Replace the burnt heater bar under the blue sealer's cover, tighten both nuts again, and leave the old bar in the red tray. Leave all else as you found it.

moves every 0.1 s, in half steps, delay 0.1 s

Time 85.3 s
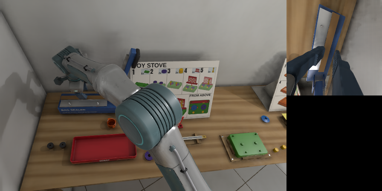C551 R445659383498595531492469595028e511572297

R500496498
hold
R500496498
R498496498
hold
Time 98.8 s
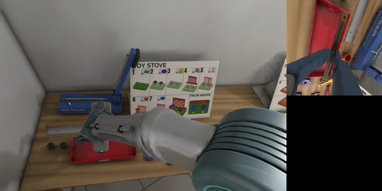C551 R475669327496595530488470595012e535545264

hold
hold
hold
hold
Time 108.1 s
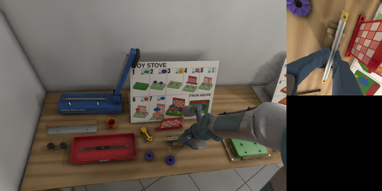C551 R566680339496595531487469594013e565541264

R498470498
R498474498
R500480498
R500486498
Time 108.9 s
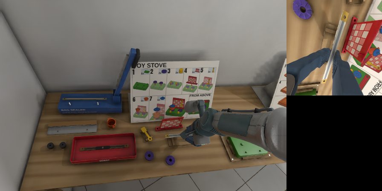C551 R566674339496595531487469594013e565540258

R480476499508500503500
R459454503513500506500
R443436506519500511500
R427420506522500513500
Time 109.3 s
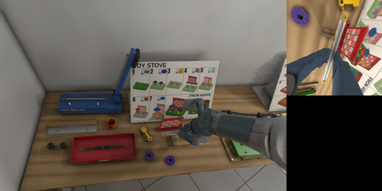C551 R559666340493592539489461591013e564539248

R414410507524498515500
R406408510526498516500
R404410511526498516500
R401412512524498518500
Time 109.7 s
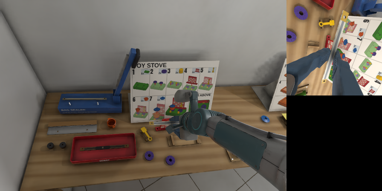C551 R541648343484582555493444582013e566539232

R397414511522496517500
R393420514520496517500
R388428514517496517500
R383440516513494517500
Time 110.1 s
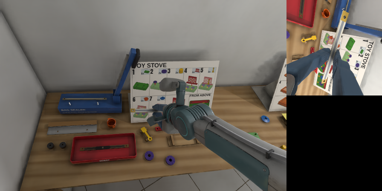C551 R520632346475572565498432574013e571540228

R381452516509492516500
R378470520503492515500
R376486524497490514500
R377504527493488511500
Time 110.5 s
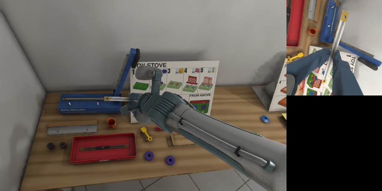C551 R495625351465567566501430572013e566539239

R380518528489488510500
R382528530490490508500
R385534532490492506500
R390544534491492502500
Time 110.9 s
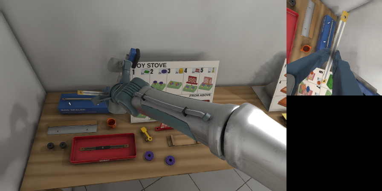C551 R471630358458570558499436577013e552540256

R396552540491496495500
R409562545489500488500
R422572549485504481500
R442582556479510473500
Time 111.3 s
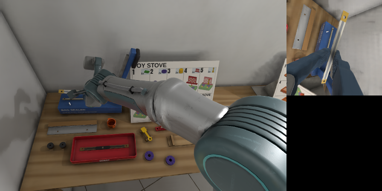C551 R451643367464578551494444582013e533548274

R457586559474512466500
R475580554471514465500
R488568544473514468500
R495546530481510477500
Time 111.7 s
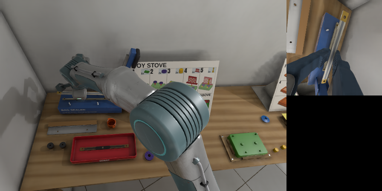C551 R444660379489593536491464593013e514566292

R500526516490506485500
R501508506
hold
R502498498500500500500
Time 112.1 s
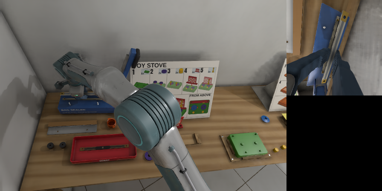C551 R444663381497595531492468595013e510572296

R502498498
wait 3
R502496500
hold
R504496498
hold
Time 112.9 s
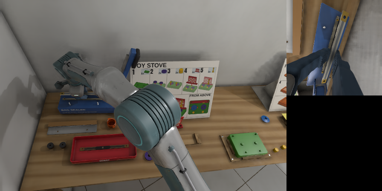C551 R444663381497595531492469595013e510572296

R502496498
hold
hold
R502502498
R502506498
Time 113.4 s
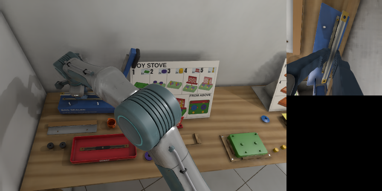C551 R444663381497595531492469595013e510572296

R502512498
R502516498
R502518498
R502516498
